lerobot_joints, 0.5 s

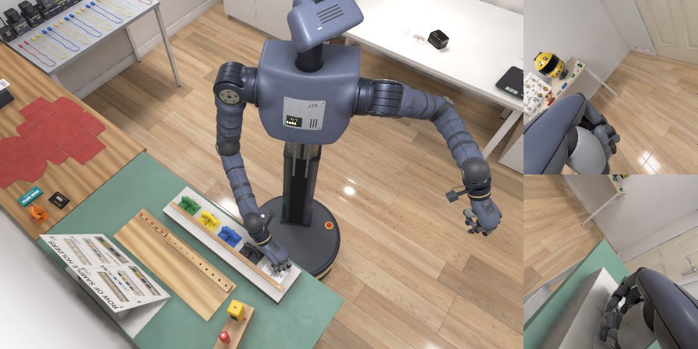R joints -3 11 -30 86 -144 35 121, 415 -27 55, 30 3 -95, 39 91 15, 0, tips 17 35 106, 19 55 108, 7 43 70, -10 41 62, -21 40 56. L joints -44 42 52 125 40 -75 36, 301 566 343, 1 0 -100, -75 -67 0, 0, tips 21 -44 80, 18 -47 124, 6 -44 74, -10 -40 66, -22 -38 60. Torso joints 941. Base. Camera 897 37 1444, -53 -12 -84, -17 98 -3
{"right_j1.pos": -3.4, "right_j2.pos": 10.9, "right_j3.pos": -30.1, "right_j4.pos": 86.0, "right_j5.pos": -144.2, "right_j6.pos": 35.0, "right_j7.pos": 121.5, "right_grip.pos": 0, "right_thumb_x.pos": 17.2, "right_thumb_y.pos": 35.0, "right_thumb_z.pos": 105.9, "right_index_x.pos": 18.8, "right_index_y.pos": 54.7, "right_index_z.pos": 108.0, "right_middle_x.pos": 6.6, "right_middle_y.pos": 43.3, "right_middle_z.pos": 69.6, "right_ring_x.pos": -10.3, "right_ring_y.pos": 40.9, "right_ring_z.pos": 62.4, "right_little_x.pos": -21.5, "right_little_y.pos": 40.2, "right_little_z.pos": 56.4, "left_j1.pos": -44.3, "left_j2.pos": 41.9, "left_j3.pos": 52.5, "left_j4.pos": 124.7, "left_j5.pos": 40.0, "left_j6.pos": -74.6, "left_j7.pos": 35.6, "left_grip.pos": 0, "left_thumb_x.pos": 20.8, "left_thumb_y.pos": -44.1, "left_thumb_z.pos": 80.3, "left_index_x.pos": 17.6, "left_index_y.pos": -46.8, "left_index_z.pos": 124.2, "left_middle_x.pos": 6.1, "left_middle_y.pos": -43.6, "left_middle_z.pos": 74.5, "left_ring_x.pos": -9.5, "left_ring_y.pos": -40.4, "left_ring_z.pos": 66.3, "left_little_x.pos": -22.4, "left_little_y.pos": -38.5, "left_little_z.pos": 59.8, "t1.pos": 941.2, "forward.pos": 0.0, "left.pos": 0.0, "turn_left.pos": 0.0}

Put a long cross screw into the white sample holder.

{"right_j1.pos": -3.9, "right_j2.pos": 10.8, "right_j3.pos": -29.7, "right_j4.pos": 87.3, "right_j5.pos": -145.1, "right_j6.pos": 36.0, "right_j7.pos": 122.1, "right_grip.pos": 5, "right_thumb_x.pos": 17.2, "right_thumb_y.pos": 32.0, "right_thumb_z.pos": 105.9, "right_index_x.pos": 17.8, "right_index_y.pos": 60.7, "right_index_z.pos": 108.0, "right_middle_x.pos": 5.7, "right_middle_y.pos": 43.1, "right_middle_z.pos": 74.4, "right_ring_x.pos": -10.2, "right_ring_y.pos": 40.8, "right_ring_z.pos": 65.8, "right_little_x.pos": -21.5, "right_little_y.pos": 39.2, "right_little_z.pos": 59.6, "left_j1.pos": -44.3, "left_j2.pos": 41.9, "left_j3.pos": 52.5, "left_j4.pos": 124.7, "left_j5.pos": 40.1, "left_j6.pos": -74.6, "left_j7.pos": 35.6, "left_grip.pos": 0, "left_thumb_x.pos": 21.6, "left_thumb_y.pos": -44.4, "left_thumb_z.pos": 80.4, "left_index_x.pos": 16.9, "left_index_y.pos": -48.6, "left_index_z.pos": 125.2, "left_middle_x.pos": 6.0, "left_middle_y.pos": -43.2, "left_middle_z.pos": 74.0, "left_ring_x.pos": -9.7, "left_ring_y.pos": -39.8, "left_ring_z.pos": 66.7, "left_little_x.pos": -22.5, "left_little_y.pos": -38.9, "left_little_z.pos": 60.3, "t1.pos": 941.2, "forward.pos": 0.0, "left.pos": 0.0, "turn_left.pos": 0.0}
